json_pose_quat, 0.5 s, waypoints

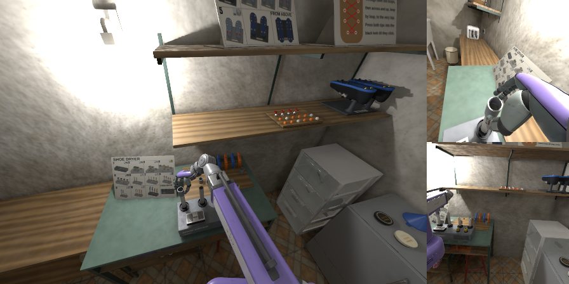R 492 362 264, -33 19 -92, 44 90 2, 45, tips 15 18 122, 24 78 123, 6 77 123, -8 30 75, -18 32 67. Base. Camera 43 175 922, 80 2 -60, 3 -100 0
{"arm": {"position": [0.492, 0.362, 0.264], "rotation": [0.188, -0.221, -0.955, -0.056], "gripper": 0.045, "thumb": [0.015, 0.018, 0.122], "index": [0.024, 0.078, 0.123], "middle": [0.006, 0.077, 0.123], "ring": [-0.008, 0.030, 0.075], "little": [-0.018, 0.032, 0.067]}, "base": [0.000, 0.000, 0.000]}

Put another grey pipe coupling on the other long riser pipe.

{"arm": {"position": [0.534, 0.341, 0.272], "rotation": [0.181, -0.240, -0.952, -0.056], "gripper": 0.053, "thumb": [0.015, 0.014, 0.122], "index": [0.024, 0.081, 0.123], "middle": [0.006, 0.082, 0.123], "ring": [-0.008, 0.031, 0.078], "little": [-0.018, 0.033, 0.071]}}
